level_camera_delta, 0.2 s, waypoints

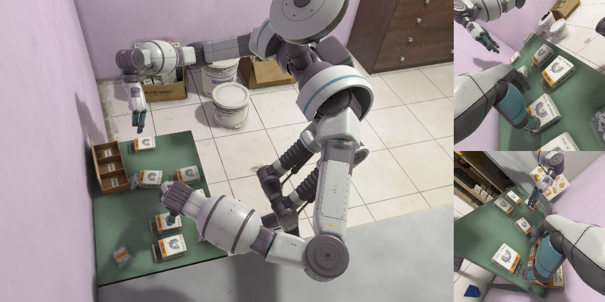R -326 1095 1128, -16 99 -4, 27 1 -96, 44, tips 21 14 150, 22 102 151, 8 54 93. L -174 1170 765, -25 97 -6, 24 0 -97, 78, tips 21 -8 153, 30 -107 154, 6 -107 155. Base. Camera 2036, 2 74 67, 100 -3 0

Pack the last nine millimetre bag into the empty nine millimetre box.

R499501500500500500499t500500500i500500500m500500500 L470492563500510499501t500501500i500500500m500500500 B500500500
